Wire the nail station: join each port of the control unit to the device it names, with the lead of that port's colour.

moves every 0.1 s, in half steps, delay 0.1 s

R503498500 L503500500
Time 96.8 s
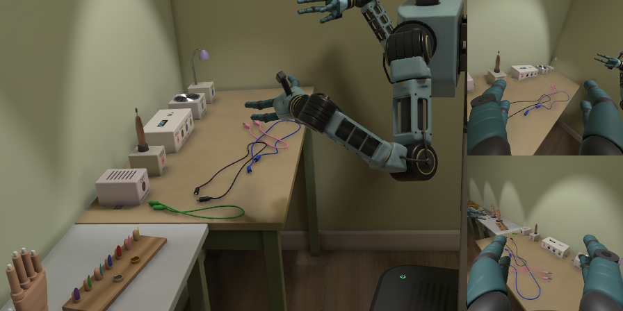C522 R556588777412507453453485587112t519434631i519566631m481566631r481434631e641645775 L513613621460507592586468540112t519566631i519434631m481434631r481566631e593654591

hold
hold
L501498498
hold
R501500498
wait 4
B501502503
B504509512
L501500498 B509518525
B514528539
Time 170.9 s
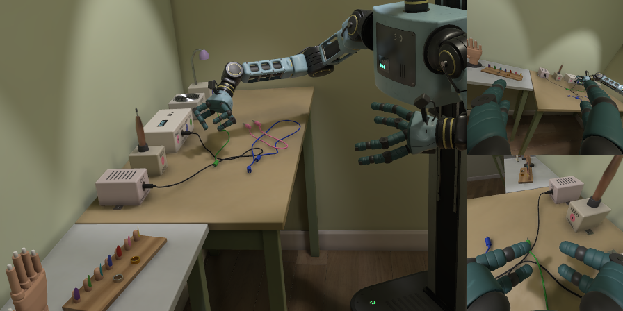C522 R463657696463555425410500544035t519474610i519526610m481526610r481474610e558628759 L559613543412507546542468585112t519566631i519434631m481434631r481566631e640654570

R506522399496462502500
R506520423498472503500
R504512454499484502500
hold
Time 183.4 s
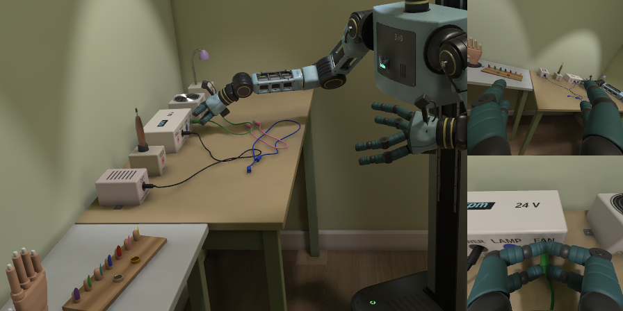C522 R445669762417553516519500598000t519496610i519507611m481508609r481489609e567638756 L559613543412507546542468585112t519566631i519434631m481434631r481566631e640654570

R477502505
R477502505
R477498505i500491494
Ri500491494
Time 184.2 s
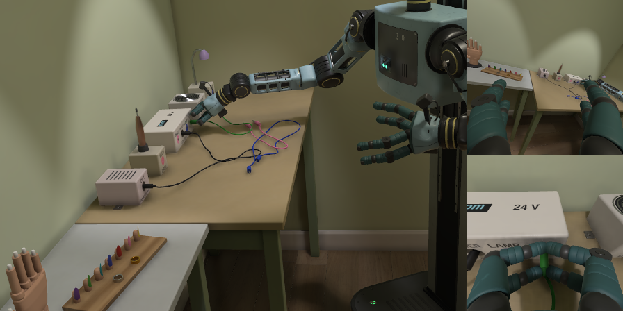C522 R443669762417553516519500598000t519496610i519507610m481508608r481489607e565637755 L560613543412507546542468585112t519566631i519434631m481434631r481566631e640654570

hold
R500496500
hold
hold
R500498500t500505496i500491494
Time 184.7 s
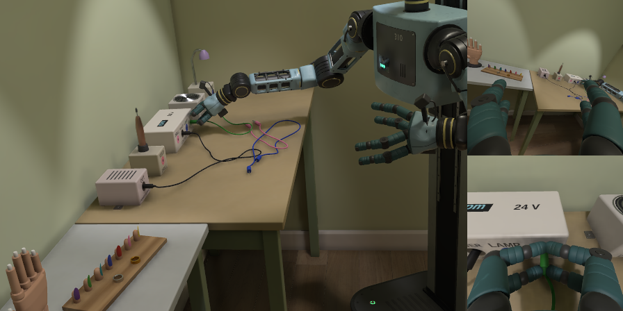C522 R444669762417553516519500598000t519496610i519507610m481509609r481489608e566637756 L559613543412507546542468585112t519566631i519434631m481434631r481566631e640654570

R503496500t500499498i500498496m500498498r500502498
R508492499t500487500i500510499m500509501r500492501
R517486497t500481500i500518500m500516501r500486502
R529474494t500482501i500518501m500517501r500485502
R539466494t500489500m500511500r500490501
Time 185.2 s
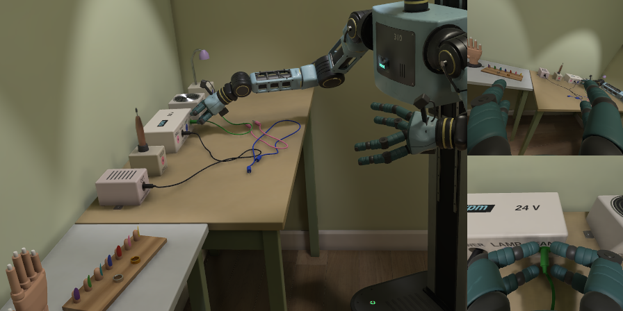C522 R445668762417553516519500598019t519482610i519517610m481518610r481481609e567637756 L559613543412507546542468585112t519566631i519434631m481434631r481566631e640654570

R543458491m500505500
R542458493e534488524
R533468494
R522478496
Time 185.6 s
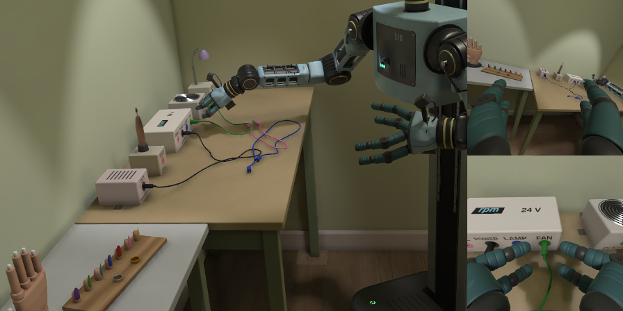C522 R452662761417553516519500598035t519475610i519526610m481525610r481474610e573636760 L559613543412507546542468585112t519566631i519434631m481434631r481566631e640654570

hold
hold
hold
R502498501
hold
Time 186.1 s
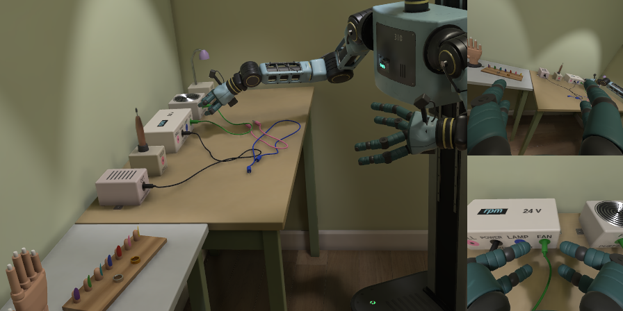C522 R453660760417553516519500598035t519474610i519526610m481525610r481474610e575635761 L559613543412507546542468585112t519566631i519434631m481434631r481566631e640654570

hold
R528500478500494500500
R556504456500486500500
R587516434500480500500
R597528427500478500500e591510504
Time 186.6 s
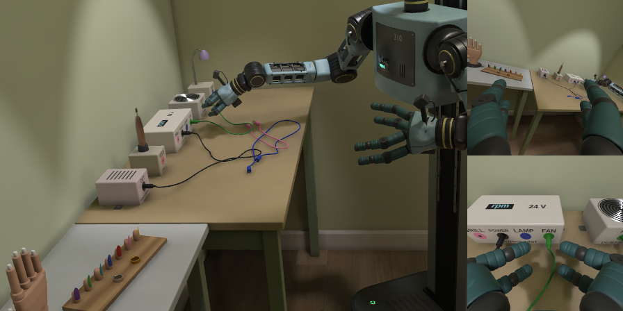C522 R458660756416553513515500599035t519474610i519526610m481525610r481474610e578636762 L559613543412507546542468585112t519566631i519434631m481434631r481566631e640654570

R592548430500478500500
R575562440500482500500
R549568459500488500500
R526560474
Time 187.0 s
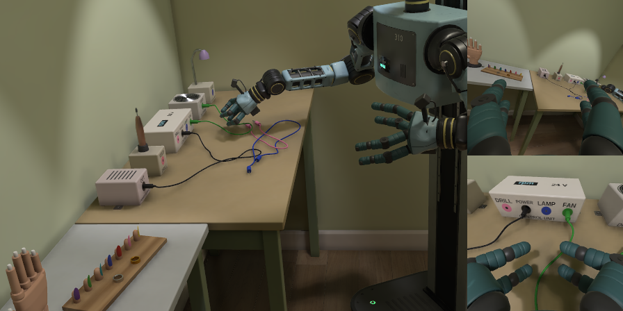C522 R472668745415553503504500600035t519474610i519526610m481525610r481474610e592638761 L559613543412507546542468585112t519566631i519434631m481434631r481566631e640654570

R510544485
R503528490
R498514482
R494504471
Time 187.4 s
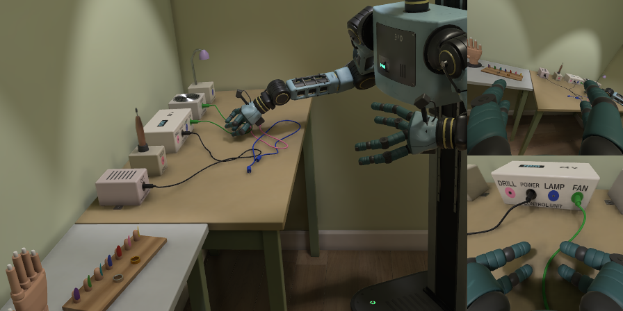C522 R474676742415553502502500600035t519474610i519526610m481525610r481474610e596641758 L559613543412507546542468585112t519566631i519434631m481434631r481566631e640654570

R489500457e483516483
R486498448
R482498436
R481500427
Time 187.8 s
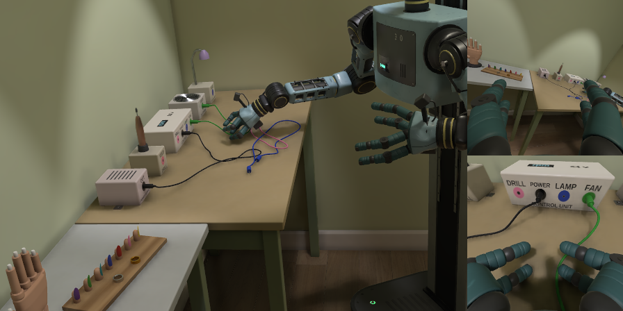C522 R472676735415553502502499600035t519474610i519526610m481525610r481474610e593644755 L559613543412507546542468585112t519566631i519434631m481434631r481566631e640654570

R481498427
R486496441
R495482472498506499500
R506464502499514502500
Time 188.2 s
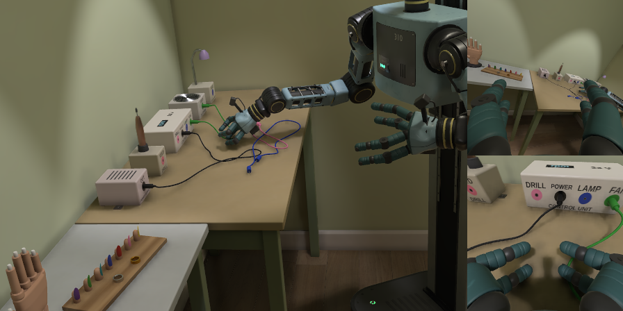C522 R469676724415553502502499600035t519474610i519526610m481526610r481474610e589650748 L559613543412507546542468585112t519566631i519434631m481434631r481566631e640654570

R515450523499524502500e504508488
R521444530500530500500e504512481
R521446530500532500500e499514477
R520450524500532500500e495516472
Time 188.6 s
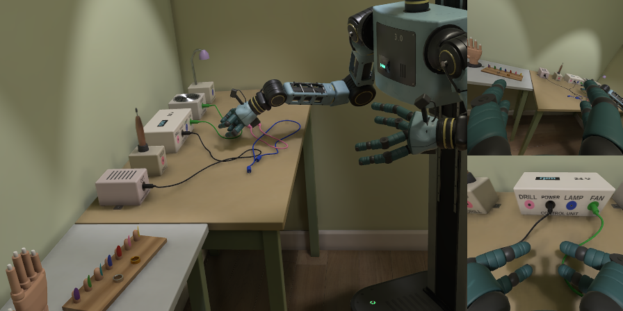C522 R471668727416553513515500599035t519474610i519526610m481526610r481474610e589651745 L559613543412507546542468585112t519566631i519434631m481434631r481566631e640654570

R516460522500528500500
R513468517500522500500
R509480511
hold
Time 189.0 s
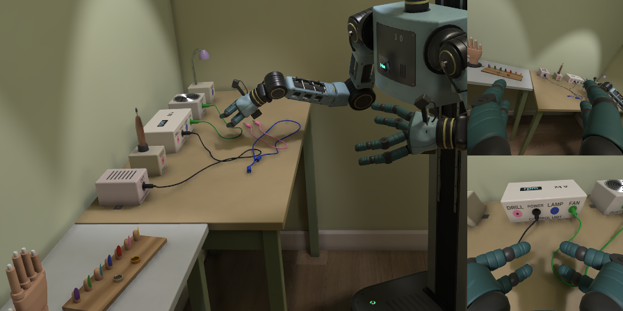C522 R474662731419553525530500596035t519474610i519526610m481526610r481474610e588654741 L559613543412507546542468585112t519566631i519434631m481434631r481566631e640654570

hold
hold
hold
B502504495
B506515481
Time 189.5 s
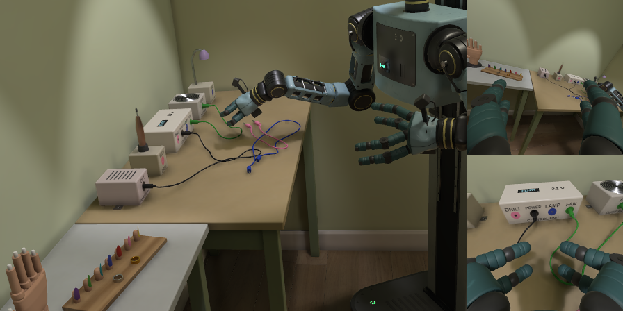C522 R474661731419553526531500595035t519474610i519526610m481526610r481474610e588654740 L559613543412507546542468585112t519566631i519434631m481434631r481566631e640654570

B513530463
B519543447
B523549440
B522547441
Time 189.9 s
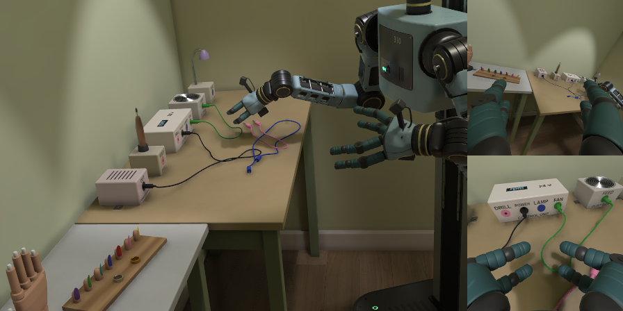C522 R482661734423553535541500591035t519474610i519526610m481526610r481474610e594654732 L545613537417507556551468580112t519566631i519434631m481434631r481566631e630654558

B518539451
B512525467
hold
hold
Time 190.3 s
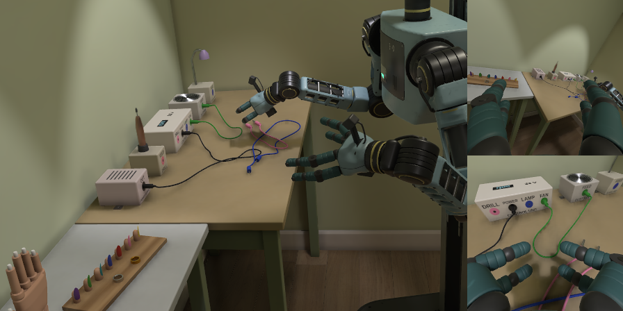C522 R489661735428553545553500585035t519474610i519526610m481526610r481474610e602654718 L527614531425507566561468573112t519566631i519434631m481434631r481566631e613654540

hold
hold
hold
hold
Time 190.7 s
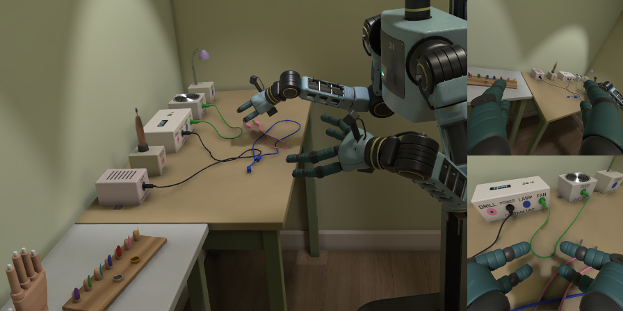C522 R489661736428553544552500585035t519474610i519526610m481526610r481474610e602654718 L528613533425507566561468573112t519566631i519434631m481434631r481566631e613654540

hold
hold
R507490517498510499500
R512478531498520496500
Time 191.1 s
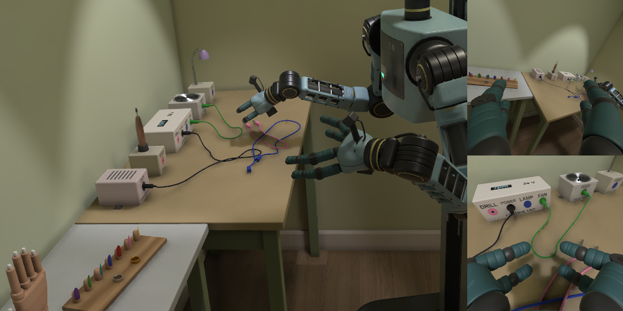C522 R489661736428553544552500585035t519474610i519526610m481526610r481474610e602654718 L528613532425507566561468573112t519566631i519434631m481434631r481566631e613654540

R517472549496530495500
R520470558496536495500
R524478566497542498500e465502494
R524486569498544499500e466502496
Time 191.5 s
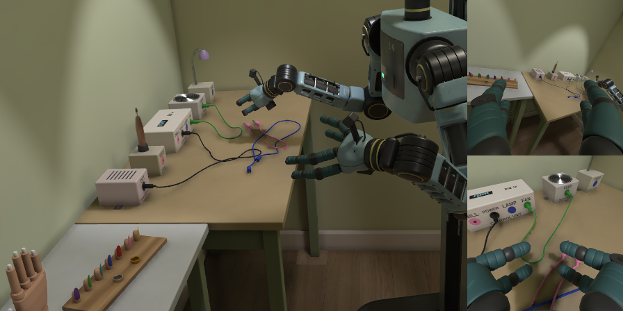C522 R492657744437556554566500575035t519474610i519526610m481526610r481474610e598655717 L528613532425507566561468573112t519566631i519434631m481434631r481566631e613654540

R524498569500544500500e472502495
R525506567502544501500e474502491
R525516562503540502500
R524524556506538502500
